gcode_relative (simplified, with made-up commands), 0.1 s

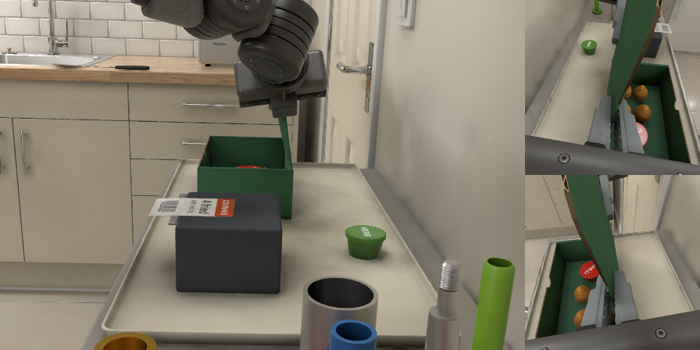R 686 4 1011, -4 87 -50, 98 13 16, 7. L 669 144 1010, 18 -85 -49, -98 -11 -16, 6. Base. Camera 754 -841 1147, -10 96 -27, 99 12 3

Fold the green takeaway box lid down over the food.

T1 G91 G1 X-7.3 Y-0.7 Z-3.0 A0.5 B-5.2 C0.0 S4.1
T2 G91 G1 X-6.4 Y-0.9 Z-2.9 A0.8 B-5.3 C0.0 S4.3
